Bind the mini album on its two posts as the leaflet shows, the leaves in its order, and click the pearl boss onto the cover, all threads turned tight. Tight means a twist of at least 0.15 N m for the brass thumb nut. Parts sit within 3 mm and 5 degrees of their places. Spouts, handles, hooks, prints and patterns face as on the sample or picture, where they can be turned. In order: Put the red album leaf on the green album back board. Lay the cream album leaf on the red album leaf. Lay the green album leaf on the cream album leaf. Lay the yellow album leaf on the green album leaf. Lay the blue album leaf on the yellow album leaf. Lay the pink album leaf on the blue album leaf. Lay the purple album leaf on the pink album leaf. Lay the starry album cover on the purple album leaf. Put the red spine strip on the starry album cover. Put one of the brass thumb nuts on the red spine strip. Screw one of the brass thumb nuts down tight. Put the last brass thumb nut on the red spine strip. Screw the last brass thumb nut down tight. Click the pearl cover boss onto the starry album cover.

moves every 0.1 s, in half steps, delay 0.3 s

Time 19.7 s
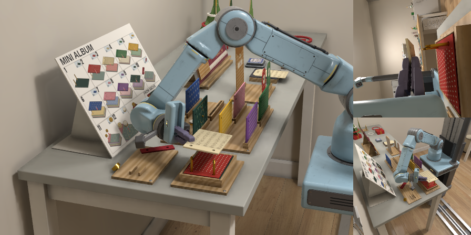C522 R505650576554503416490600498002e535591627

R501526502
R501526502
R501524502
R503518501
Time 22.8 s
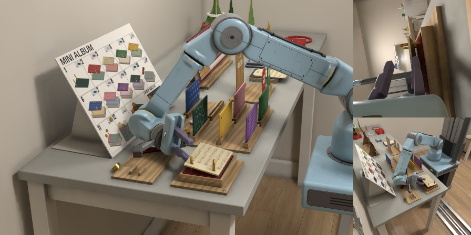C522 R502656581552519417476597507034e535591627

R550442551513498532500
R553454561513500532500
R559458566516498532500
R559466569516498532500
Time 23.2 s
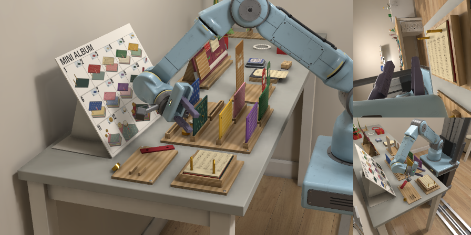C522 R508642587547536419458589514034e549571629

R556474576514498534500
R555484581514498534500
R554494587516498532500
R551500591515498531500
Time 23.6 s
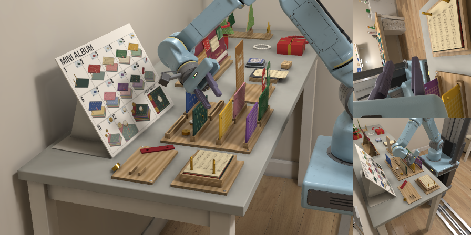C522 R520633602536555425437574524034e569555632

R550504592512498530500
R548506593513498532500
R548504593515500531500
R548504593515500531500
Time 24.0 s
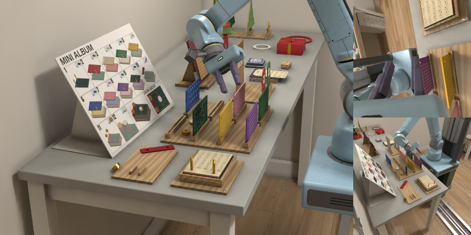C522 R534632624519571433419550530034e585547636

R548506593513498532500
R547508591513498532500
R544514591514500529500
R538530578512500526500
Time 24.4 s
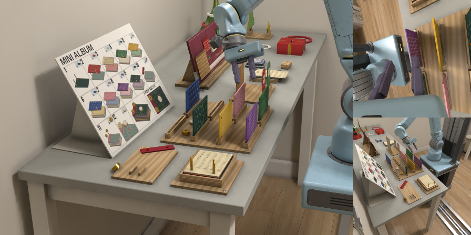C522 R545633644501581441409525533034e598543638

R530544564510500520500
R519542545506500513500
R511530524504500507500
R504516509
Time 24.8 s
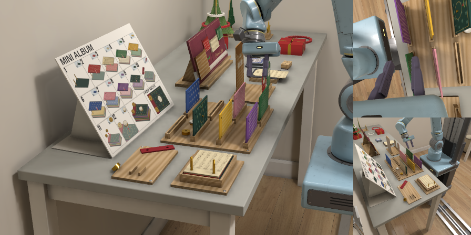C522 R553639662484584448406504534034e602543642

hold
R500500500500500500500
R500500500
hold
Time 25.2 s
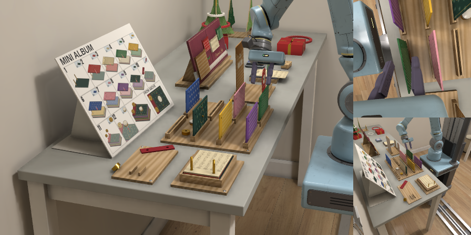C522 R555644665482585450406500534034e600544644

R501502497
R505508492
R510518486501500502500
R516530480
R519536478503498501500
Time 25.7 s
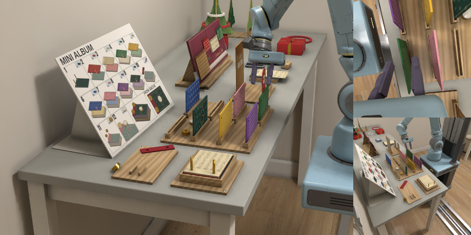C522 R556645664481584450406500534034e600544644

R515534486
R510524493
R504512500
R502504499
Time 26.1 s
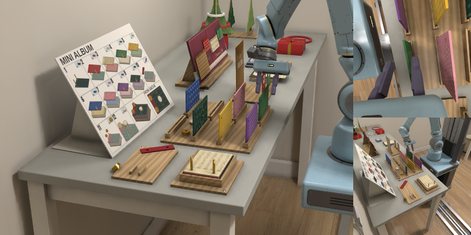C522 R559651660481585451406499533034e599544645

hold
R500500500
R500500500500500500466
hold
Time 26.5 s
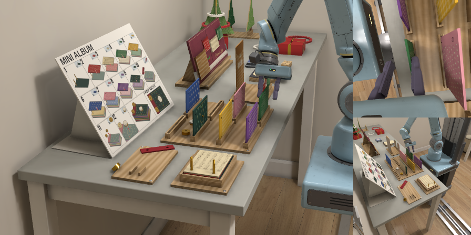C522 R559653660481585451406499533034e598544645

hold
hold
hold
hold
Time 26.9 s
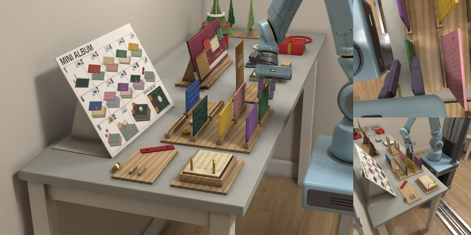C522 R559653660481585451406499533008e598544645

hold
hold
R500496500
R500482500
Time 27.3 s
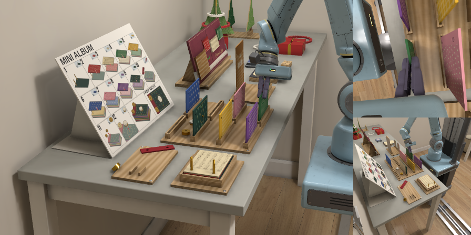C522 R559653660482585451406499534003e598544645

R500466500
R501444497499500498500
R500426496498500497500
R497410488497500492500
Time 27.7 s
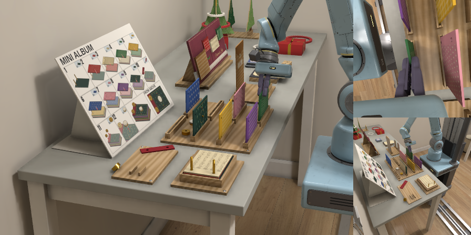C522 R560648660482585451406499534002e601543643

R490406478494500487500
R474434448491500479500
R458472420489500472500
R450496404486498466500
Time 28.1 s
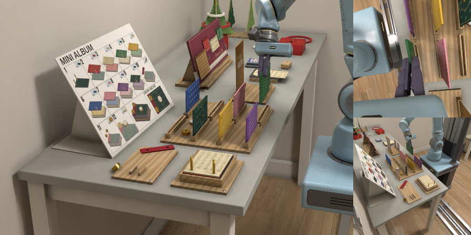C522 R558629656488585448406507534002e612540636

R450506404486498466500
R449510402486500466500
R449512402487500468500
R450510404487500468500
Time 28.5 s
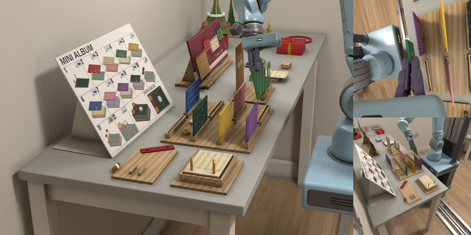C522 R548627638506581441410530532002e604541635

R447510403486500466500
R447510403486500466500
R448512408486500466500
R449514414486502466500
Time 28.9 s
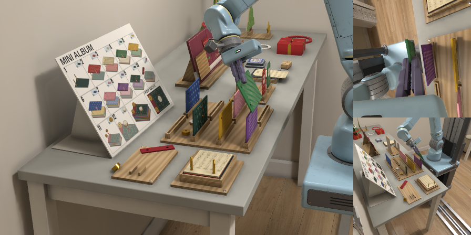C522 R537630617526570434421555527002e588546634

R446518420486502466500
R449524433484500468500
R450528442483500466500
R449528447484500465500
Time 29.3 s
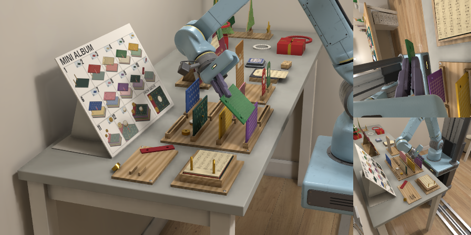C522 R524633596544552427440578520002e569555631

R450530449484500465500
R451532450483500466500
R452532455484502468500
R461536461486502466500
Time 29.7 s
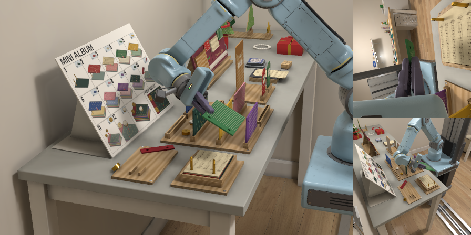C522 R513640584555529422463593509002e550571629

R474540471488500470500
R486536483490500478500
R495526492494500487500
R499512498497500495500
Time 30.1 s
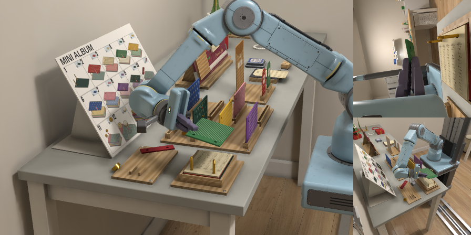C522 R506647577559510420484599500002e536588628

R500504500
hold
hold
R501512502
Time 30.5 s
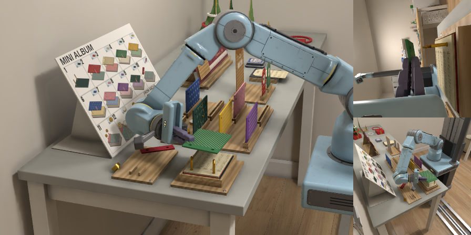C522 R505650576560504420490599497002e533593628

R501524502502500499500
R501528502
R503526501500498500500
R503524501
R503520501
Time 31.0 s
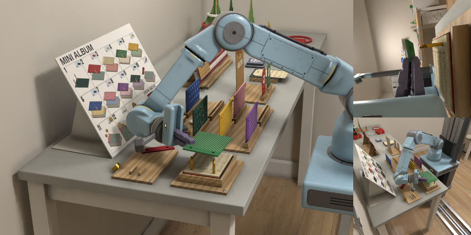C522 R505654576560504420491600498002e532596628

hold
hold
R500500500
hold
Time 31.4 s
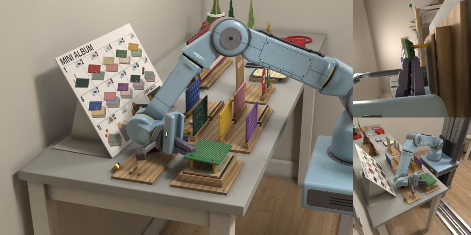C522 R506658576560504420491600497002e531598628

R500502500
R500510500503500501500
R500518500506500501500
R500520500507500503500
R500516500506500506500
